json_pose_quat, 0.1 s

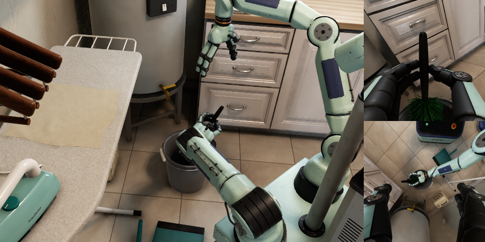R 605 -134 878, 0 0 -100, 0 100 0, 152, tips 0 -92 177, 15 90 178, -15 90 178. L 726 -284 405, 40 -90 -14, -88 -34 -33, 16, tips 0 19 176, 15 -19 178, -15 -19 178. Camera -305 878 1752, 55 -51 -66, -65 -76 4
{"right": {"position": [0.605, -0.134, 0.878], "rotation": [0.000, 0.000, -1.000, -0.001], "gripper": 0.152, "thumb": [0.000, -0.092, 0.177], "index": [0.015, 0.090, 0.178], "middle": [-0.015, 0.090, 0.178]}, "left": {"position": [0.726, -0.284, 0.405], "rotation": [0.260, 0.557, -0.512, 0.600], "gripper": 0.016, "thumb": [0.000, 0.019, 0.176], "index": [0.015, -0.019, 0.178], "middle": [-0.015, -0.019, 0.178]}}

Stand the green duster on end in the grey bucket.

{"right": {"position": [0.605, -0.134, 0.877]}, "left": {"position": [0.726, -0.286, 0.394], "rotation": [0.253, 0.558, -0.518, 0.597], "gripper": 0.001, "thumb": [0.000, -0.008, 0.162], "index": [0.015, 0.005, 0.167], "middle": [-0.015, 0.006, 0.167]}}
